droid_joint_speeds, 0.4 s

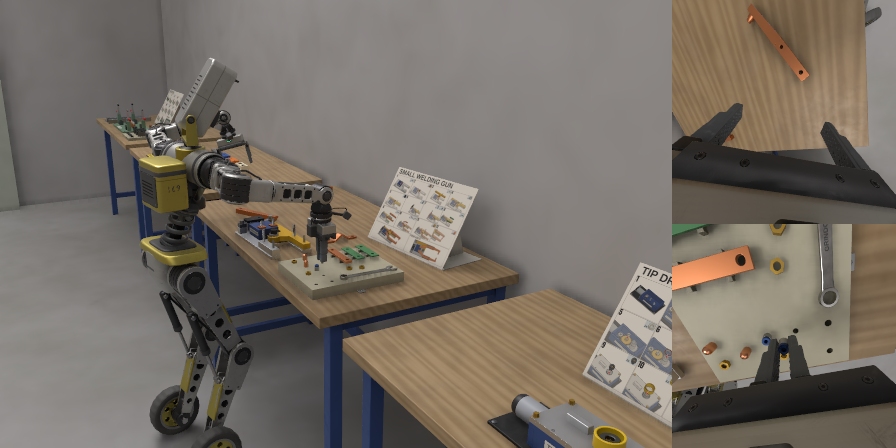R joints 75 116 -86 115 -88 78 9, 226 -522 939, 1 -1 -100, -17 -99 1, 14. L joints 101 78 -86 100 -80 90 -105, 434 383 1060, 19 -17 -97, -76 60 -26, 110. Torso joints 420. Base. Camera -924 -2087 1664, 58 76 -30, 79 -61 0

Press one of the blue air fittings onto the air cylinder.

[0.06, -0.40, 0.15, 0.47, -0.09, 0.21, 0.88, 1.00, 0.00, 0.00, 0.00, 0.00, 0.00, 0.00, 0.00, 0.00, 0.000, 0.000, 0.000, 0.000]
